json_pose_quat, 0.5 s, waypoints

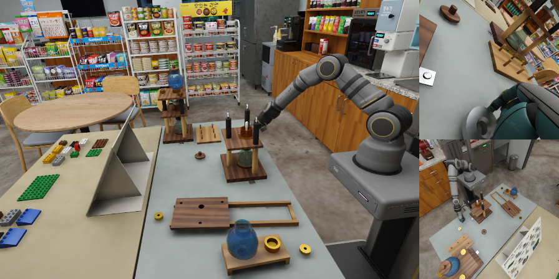R 419 -406 16, 1 0 -100, 79 -61 1, 34, tips 13 6 105, 13 68 106, 5 36 61. Base. Camera 703 674 615, -7 -89 -46, -99 11 -5
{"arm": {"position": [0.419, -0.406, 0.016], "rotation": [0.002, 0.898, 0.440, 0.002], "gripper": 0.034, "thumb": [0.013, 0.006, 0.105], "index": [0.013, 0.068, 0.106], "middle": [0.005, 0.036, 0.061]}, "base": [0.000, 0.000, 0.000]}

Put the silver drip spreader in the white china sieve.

{"arm": {"position": [0.419, -0.406, 0.084], "gripper": 0.018, "thumb": [0.014, 0.022, 0.104], "index": [0.014, 0.054, 0.104], "middle": [0.005, 0.036, 0.057]}}
